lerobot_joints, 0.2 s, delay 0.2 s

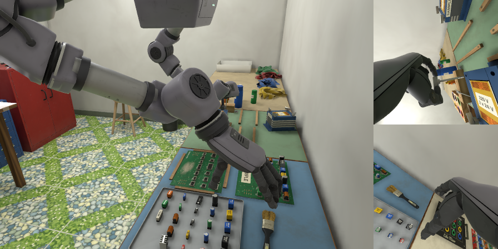R joints -66 53 136 -17 -39 66, 219 -350 1000, 0 0 -100, 100 0 0, 96, tips 15 -12 123, 26 105 124, 5 106 125, -16 106 122, -40 102 103. L joints -47 11 99 -72 -74 60, 89 494 933, -42 78 -47, -83 -54 -14, 14, tips 15 -26 109, 22 -65 110, 5 -44 67, -12 -41 59, -27 -39 54. Torso joints 618. Base. Camera 224 -766 1316, -25 88 -40, 96 26 -2
{"right_j1.pos": -66.2, "right_j2.pos": 53.2, "right_j3.pos": 135.6, "right_j4.pos": -17.0, "right_j5.pos": -39.2, "right_j6.pos": 65.9, "right_grip.pos": 100, "right_thumb_x.pos": 15.0, "right_thumb_y.pos": -12.1, "right_thumb_z.pos": 123.1, "right_index_x.pos": 25.9, "right_index_y.pos": 105.4, "right_index_z.pos": 124.4, "right_middle_x.pos": 5.0, "right_middle_y.pos": 106.3, "right_middle_z.pos": 125.3, "right_ring_x.pos": -16.1, "right_ring_y.pos": 106.2, "right_ring_z.pos": 121.7, "right_little_x.pos": -39.7, "right_little_y.pos": 102.0, "right_little_z.pos": 103.2, "left_j1.pos": -46.9, "left_j2.pos": 10.8, "left_j3.pos": 99.3, "left_j4.pos": -71.6, "left_j5.pos": -73.7, "left_j6.pos": 59.8, "left_grip.pos": 15, "left_thumb_x.pos": 15.3, "left_thumb_y.pos": -25.6, "left_thumb_z.pos": 108.5, "left_index_x.pos": 22.5, "left_index_y.pos": -64.9, "left_index_z.pos": 110.3, "left_middle_x.pos": 5.0, "left_middle_y.pos": -44.3, "left_middle_z.pos": 66.5, "left_ring_x.pos": -11.6, "left_ring_y.pos": -41.3, "left_ring_z.pos": 59.5, "left_little_x.pos": -27.4, "left_little_y.pos": -39.0, "left_little_z.pos": 53.8, "t1.pos": 618.1, "forward.pos": 0.0, "left.pos": 0.0, "turn_left.pos": 0.0}

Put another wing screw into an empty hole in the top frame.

{"right_j1.pos": -66.2, "right_j2.pos": 53.2, "right_j3.pos": 135.7, "right_j4.pos": -16.9, "right_j5.pos": -39.2, "right_j6.pos": 65.8, "right_grip.pos": 100, "right_thumb_x.pos": 15.0, "right_thumb_y.pos": -12.0, "right_thumb_z.pos": 123.1, "right_index_x.pos": 25.9, "right_index_y.pos": 105.4, "right_index_z.pos": 124.4, "right_middle_x.pos": 5.0, "right_middle_y.pos": 106.3, "right_middle_z.pos": 125.3, "right_ring_x.pos": -16.1, "right_ring_y.pos": 106.2, "right_ring_z.pos": 121.8, "right_little_x.pos": -39.7, "right_little_y.pos": 102.0, "right_little_z.pos": 103.2, "left_j1.pos": -45.5, "left_j2.pos": 9.7, "left_j3.pos": 96.6, "left_j4.pos": -75.2, "left_j5.pos": -74.7, "left_j6.pos": 61.0, "left_grip.pos": 11, "left_thumb_x.pos": 15.8, "left_thumb_y.pos": -27.7, "left_thumb_z.pos": 107.5, "left_index_x.pos": 22.5, "left_index_y.pos": -61.7, "left_index_z.pos": 109.0, "left_middle_x.pos": 5.0, "left_middle_y.pos": -44.3, "left_middle_z.pos": 67.0, "left_ring_x.pos": -11.7, "left_ring_y.pos": -41.4, "left_ring_z.pos": 59.5, "left_little_x.pos": -27.7, "left_little_y.pos": -38.9, "left_little_z.pos": 54.0, "t1.pos": 618.1, "forward.pos": 0.0, "left.pos": 0.0, "turn_left.pos": 0.0}
